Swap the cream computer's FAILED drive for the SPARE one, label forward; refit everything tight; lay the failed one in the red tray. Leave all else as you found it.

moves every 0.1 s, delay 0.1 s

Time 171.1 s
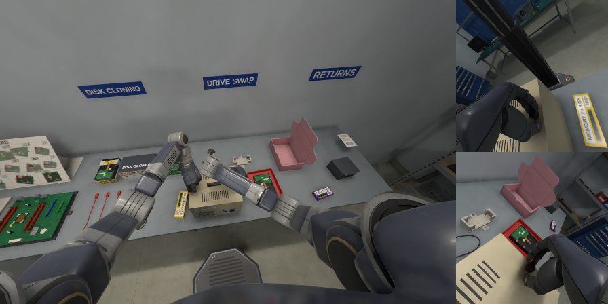C552 R508671337500600500590500543024t515527624i524566625m506566625r490541561l478540556e547625284 L454671330500600500451500587021t517471624i525435625m506435625r490457556l478458551e430611283 E490552

R501499497500452500500r501498503l500500502 L500499497500451500500i499498500
R500500497500456500500e515513448 L500499498501456500500t499501500i500499500l500500502
R500500498500461500500r500500502 L500500499501462500500m501500500r500500502
R500499499501466500500r499501502l501499501 L500500499500466500500l501502503
R500500499500468500500 L500500499500468500500r500500502l501502503
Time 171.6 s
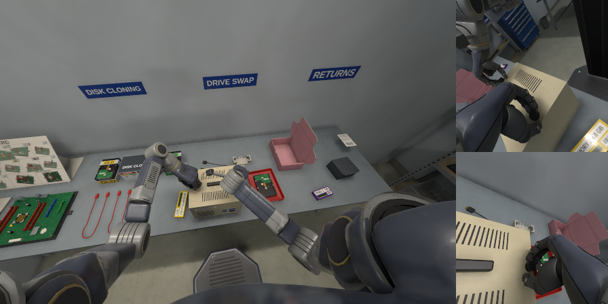C552 R508671337500600499528501596024t515527624i524566625m506566625r491539564l478539558e558632260 L453671330500600501402500522023t516472624i524434625m506434625r490458561l478459555e428624266 E490552

R501500500500468500500r500501501 L500500499500468500500r500500502l501501504
R501499500501467500500r500501501 L500499499500467500500r500500502l501501502
R502499499502466500500 L501499498500467500500t499501500m500499500r500500502l500500502
R502500499501463500500 L502500498500465500500r500500502
R502500500500457500500 L502500499500458500500
